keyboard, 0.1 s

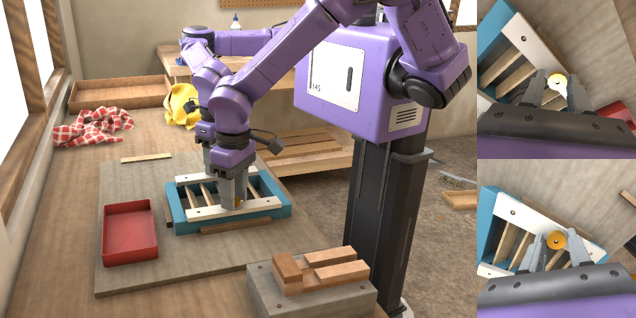R -56 434 887, 0 100 0, 53 0 84, 37. L -13 434 737, 0 100 0, -54 0 -84, 37. Base. Camera 1309, 0 42 91, 100 1 0

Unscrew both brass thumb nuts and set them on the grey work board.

R> e12 L> e12
